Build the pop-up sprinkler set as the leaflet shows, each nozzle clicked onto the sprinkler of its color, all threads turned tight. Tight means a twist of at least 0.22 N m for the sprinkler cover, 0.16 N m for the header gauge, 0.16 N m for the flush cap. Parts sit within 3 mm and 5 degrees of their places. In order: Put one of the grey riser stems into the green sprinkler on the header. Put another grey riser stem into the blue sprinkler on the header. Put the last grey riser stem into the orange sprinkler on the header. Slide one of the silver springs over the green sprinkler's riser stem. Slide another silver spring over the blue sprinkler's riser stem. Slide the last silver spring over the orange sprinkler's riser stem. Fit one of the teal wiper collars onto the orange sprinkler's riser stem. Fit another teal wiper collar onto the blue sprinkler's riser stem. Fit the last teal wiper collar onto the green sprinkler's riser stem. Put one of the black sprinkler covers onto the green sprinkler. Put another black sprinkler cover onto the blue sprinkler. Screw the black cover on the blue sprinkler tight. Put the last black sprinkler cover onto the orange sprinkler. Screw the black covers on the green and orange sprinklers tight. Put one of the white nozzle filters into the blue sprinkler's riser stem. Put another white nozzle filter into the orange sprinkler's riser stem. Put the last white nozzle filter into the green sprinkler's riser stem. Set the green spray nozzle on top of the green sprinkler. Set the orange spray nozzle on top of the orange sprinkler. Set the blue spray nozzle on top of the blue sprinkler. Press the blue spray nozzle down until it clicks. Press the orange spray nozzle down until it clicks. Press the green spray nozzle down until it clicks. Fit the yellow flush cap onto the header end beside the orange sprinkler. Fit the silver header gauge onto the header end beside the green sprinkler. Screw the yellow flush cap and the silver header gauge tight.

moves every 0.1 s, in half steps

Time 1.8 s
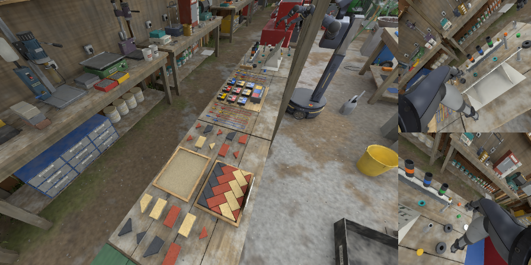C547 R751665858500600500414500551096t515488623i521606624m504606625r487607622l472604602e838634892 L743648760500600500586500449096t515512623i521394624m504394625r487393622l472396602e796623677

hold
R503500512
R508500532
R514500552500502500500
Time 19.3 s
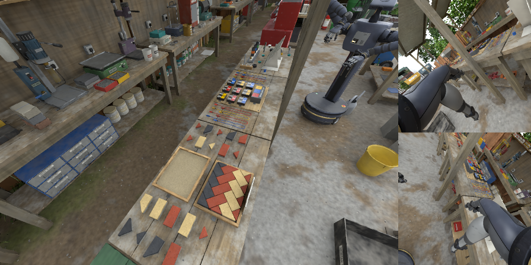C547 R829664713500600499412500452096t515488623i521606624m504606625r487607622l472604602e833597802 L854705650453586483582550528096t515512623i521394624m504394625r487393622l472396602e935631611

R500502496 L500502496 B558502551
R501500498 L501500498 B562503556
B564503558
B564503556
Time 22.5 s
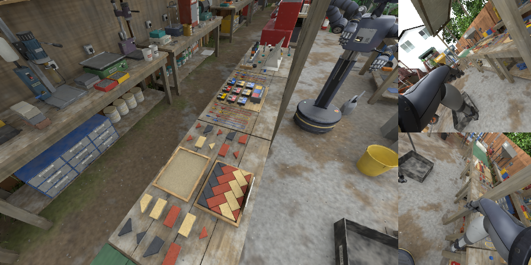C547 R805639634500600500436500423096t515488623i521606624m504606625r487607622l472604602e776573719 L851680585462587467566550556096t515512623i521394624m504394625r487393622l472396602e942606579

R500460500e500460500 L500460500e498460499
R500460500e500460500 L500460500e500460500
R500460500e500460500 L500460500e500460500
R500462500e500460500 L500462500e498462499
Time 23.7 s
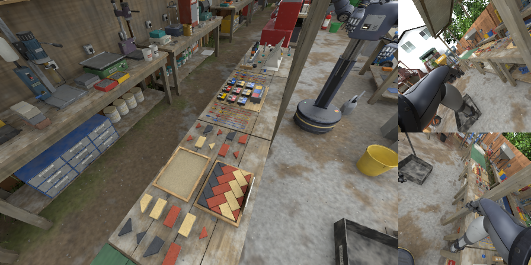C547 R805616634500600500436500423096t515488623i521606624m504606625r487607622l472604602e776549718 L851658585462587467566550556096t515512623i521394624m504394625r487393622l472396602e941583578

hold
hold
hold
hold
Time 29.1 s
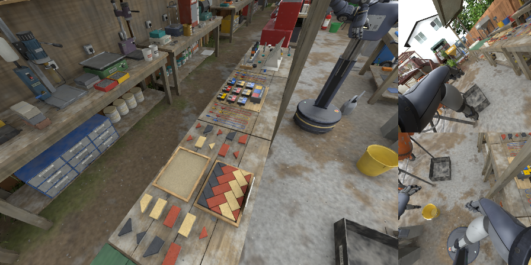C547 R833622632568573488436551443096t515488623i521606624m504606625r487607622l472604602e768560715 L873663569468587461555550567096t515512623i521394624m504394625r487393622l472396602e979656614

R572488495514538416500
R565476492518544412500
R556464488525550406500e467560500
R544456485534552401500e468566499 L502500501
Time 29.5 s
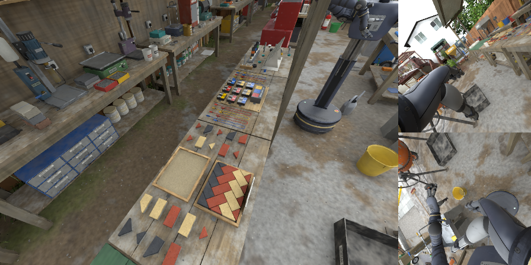C547 R848614629592519466471592473096t515488623i521606624m504606625r487607622l472604602e761570714 L873663569468587461555550567096t515512623i521394624m504394625r487393622l472396602e979656614

R529452480541552395500e471568502
R516450474544552393500e476570500
R504452471545546395500e477576498
R496458470541536404500e482574492 L500500500
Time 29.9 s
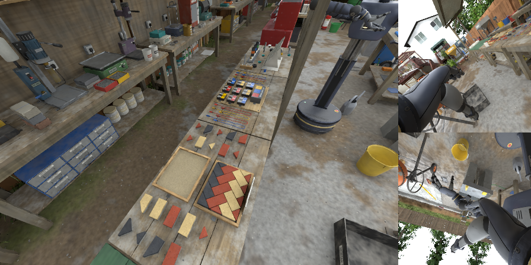C547 R850601621567470432543590503096t515488623i521606624m504606625r487607622l472604602e756585713 L873663570468587461555550567096t515512623i521394624m504394625r487393622l472396602e980656614

R491464472535530413500e484574491
R484470473531526417500
R473478472532526420500
R462486472534526421500
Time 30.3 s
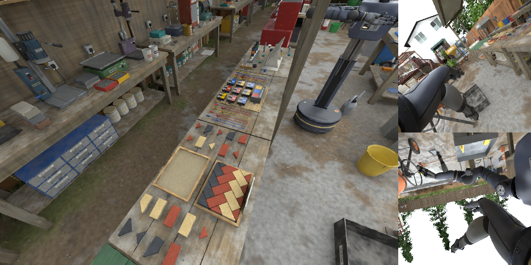C547 R843595614527461412589546507096t515488623i521606624m504606625r487607622l472604602e753600711 L873663569468587461555550567096t515512623i521394624m504394625r487393622l472396602e980656614

R453496472534526421500
R443508475534526421500
R436518476534526421500
R432530480534528421500
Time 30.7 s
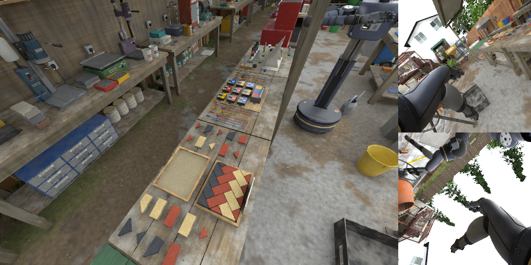C547 R829598608490482402599486492096t515488623i521606624m504606625r487607622l472604602e753617713 L873663569468587461555550567096t515512623i521394624m504394625r487393622l472396602e980656614

R430542486535528423500
R430552490533528427500
R432560496531528431500
R435568504532528433500e516554527
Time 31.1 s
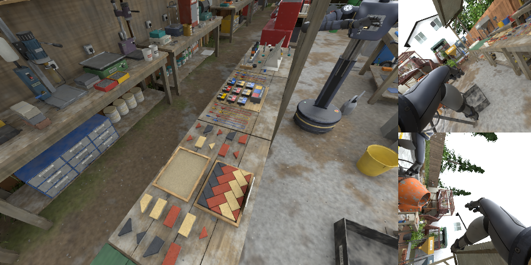C547 R812612606469520407573442464096t515488623i521606624m504606625r487607622l472604602e756631718 L873663570468587461555550567096t515512623i521394624m504394625r487393622l472396602e980656614

R440572510531528437500e520554529
R445574515529530441500e518546528
R450574519527530444500e518540528
R456576524526528448500e522542530
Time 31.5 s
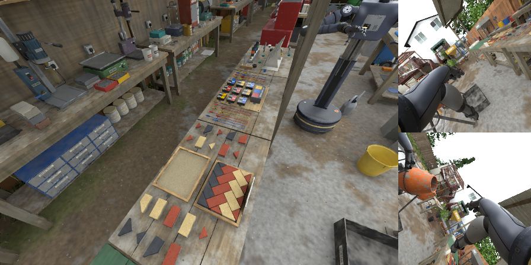C547 R800630611467554422532429437096t515488623i521606624m504606625r487607622l472604602e760641724 L873663570468587461555550567096t515512623i521394624m504394625r487393622l472396602e980656614

R464572527523526453500e519534531
R469568530521526459500e518528528
R473562532521524463500e517524525
R479558532519522467500e516520523
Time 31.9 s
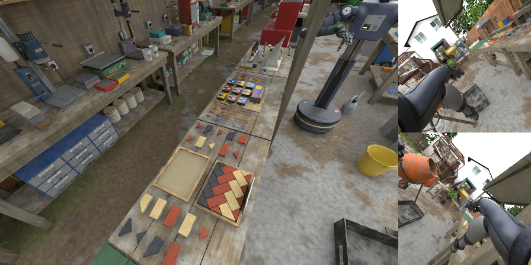C547 R794646618475575439497436423096t515488623i521606624m504606625r487607622l472604602e764648731 L873663570468587461555550567096t515512623i521394624m504394625r487393622l472396602e980656614

R482550529517520472500e515516520
R486544527515518476500e512514517
R489536524513516482500e511512514
R493528521509512484500e509508513
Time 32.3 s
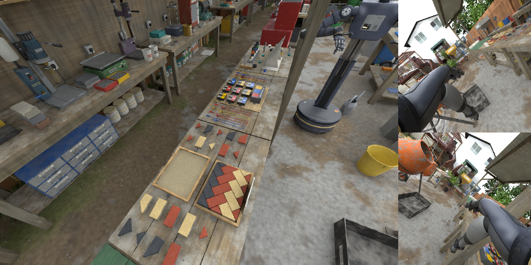C547 R791655624481584450476446419096t515488623i521606624m504606625r487607622l472604602e767651736 L873663569468587461555550567096t515512623i521394624m504394625r487393622l472396602e980656614

R495520515508508488500
R496512509505506494500
R498506504
hold
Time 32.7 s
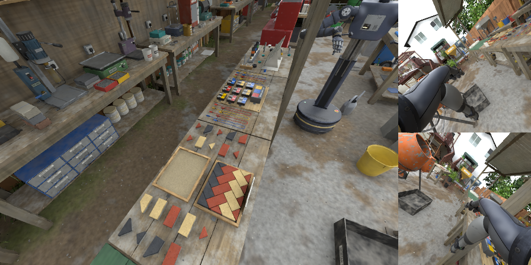C547 R791658626484587453471450418096t515488623i521606624m504606625r487607622l472604602e768652737 L873663570469587461555550567096t515512623i521394624m504394625r487393622l472396602e980656614

hold
hold
Le495516511
Le482542529
Le470558543
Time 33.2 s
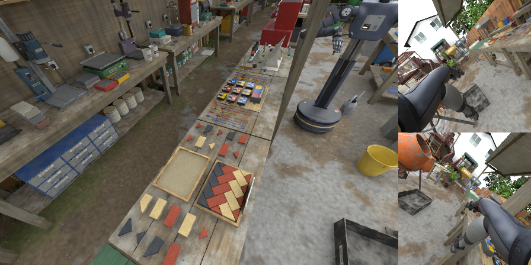C547 R791658626483587453471450418096t515488623i521606624m504606625r487607622l472604602e768652737 L873663570468587462555550567096t515512623i521394624m504394625r487393622l472396602e978660617

Le461562548
Le455562550
Le451558550
Le446554552
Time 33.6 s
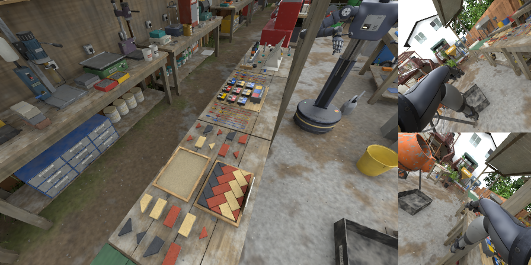C547 R791658626483587453471450418096t515488623i521606624m504606625r487607622l472604602e768652737 L873663570468587462555550567096t515512623i521394624m504394625r487393622l472396602e968673628

Le439550552
Le434546549
Le429542549
Le426536548
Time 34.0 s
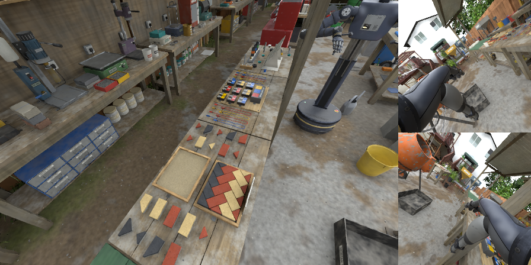C547 R791658626483587453471450418096t515488623i521606624m504606625r487607622l472604602e768652737 L873663570468587461555550567096t515512623i521394624m504394625r487393622l472396602e954683639

Le424530547
Le432520539
hold
hold
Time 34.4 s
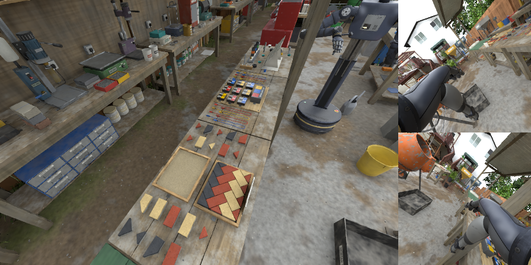C547 R791658626483587453471450418096t515488623i521606624m504606625r487607622l472604602e768652737 L873663570468587461555550567096t515512623i521394624m504394625r487393622l472396602e941688646

hold
hold
Re518526499
Re538554498
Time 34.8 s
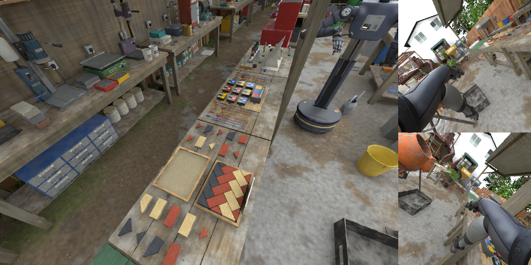C547 R791658626483587453471450418096t515488623i521606624m504606625r487607622l472604602e769654737 L873663569468587461555550567096t515512623i521394624m504394625r487393622l472396602e941688646

Re551564494
Re557564491
Re563564487
Re570564481
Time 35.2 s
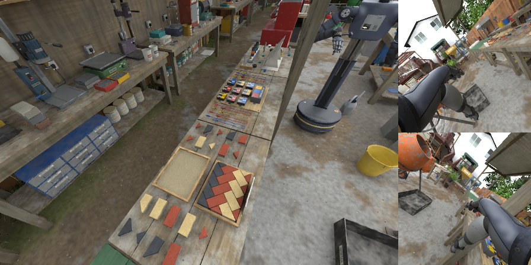C547 R791657626484587453471450418096t515488623i521606624m504606625r487607622l472604602e782668735 L873663570468587461555550567096t515512623i521394624m504394625r487393622l472396602e941688646

Re574560476
Re579556472
Re580552468
Re584546463
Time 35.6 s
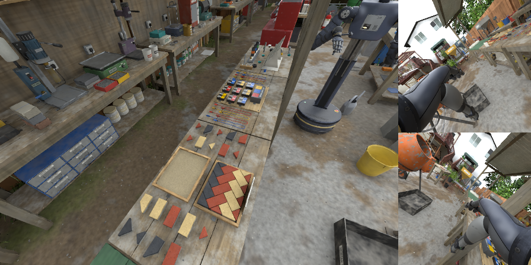C547 R791658626484587453471450418096t515488623i521606624m504606625r487607622l472604602e799680729 L873663570469587461555550567096t515512623i521394624m504394625r487393622l472396602e941688646

Re587538458
Re589532454
Re588526450
Re578516454
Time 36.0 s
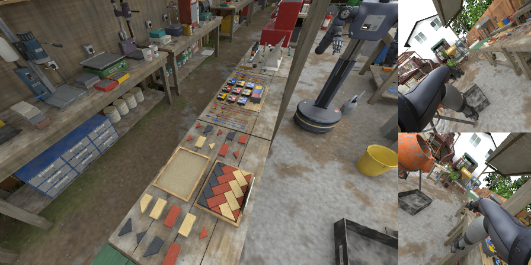C547 R791658626484587453471450418096t515488623i521606624m504606625r487607622l472604602e818688719 L873663570469587461555550567096t515512623i521394624m504394625r487393622l472396602e941688646

hold
hold
hold
B500500500
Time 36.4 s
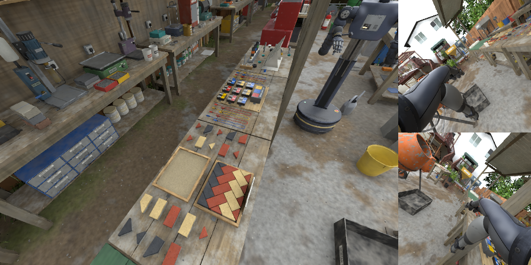C547 R791658626483587453471450418096t515488623i521606624m504606625r487607622l472604602e823689717 L873663570468587461555550567096t515512623i521394624m504394625r487393622l472396602e941688646

B503500500
B510500501
B517500500
B524500496
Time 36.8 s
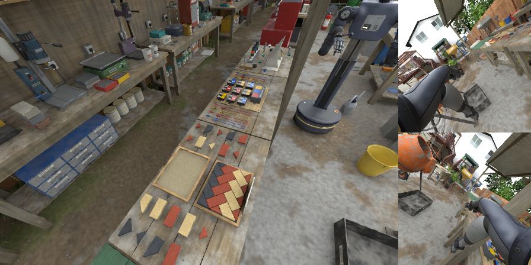C547 R790657622484586452473450418096t515488623i521606624m504606625r487607622l472604602e821689712 L874662567469586461554550568096t515512623i521394624m504394625r487393622l472396602e940688644

B532499494
B539499494
B544499496
B549499498
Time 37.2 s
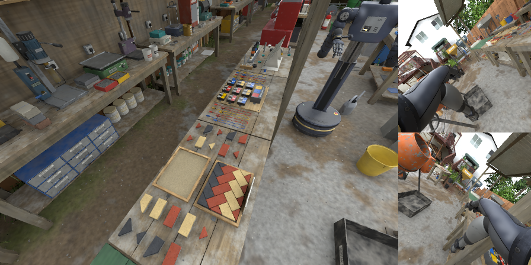C547 R781657608484587452473450418096t515488623i521606624m504606625r487607622l472604602e812689698 L865663553469587461554550568096t515512623i521394624m504394625r487393622l472396602e931688630

B555499499
B559499500
B563499501
B566499502
